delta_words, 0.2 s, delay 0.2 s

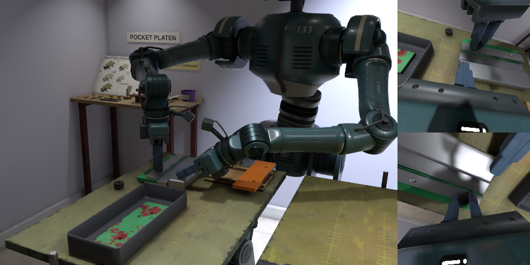R -105 350 954, 0 100 0, 21 0 -98, 23. L -39 352 894, -80 52 30, 36 2 93, 0. Base. Camera 1271, 0 26 96, 100 -1 0

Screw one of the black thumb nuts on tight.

R left 1 down 1 near 2 cw 55 close 23 L right 4 down 25 away 1 tipright 3 B500500500
